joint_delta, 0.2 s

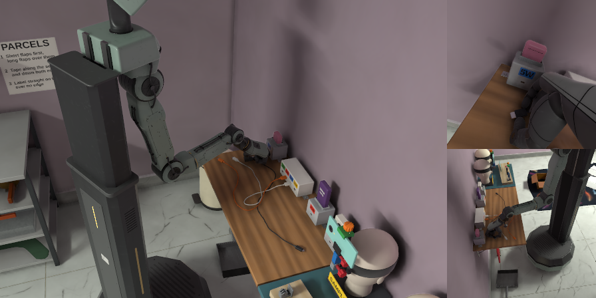R joints 9 4 93 -9 -58 38, 634 -82 -2, 18 19 -96, 77 -64 2, 13, tips 22 33 129, 23 78 130, 8 53 90, -13 48 80. Torso joints 672. Base. Camera -644 -1002 1244, 60 53 -60, 67 -74 2

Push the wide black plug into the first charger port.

R499500496497504503499t500501499i500498499m500500499r500500499 B500500500
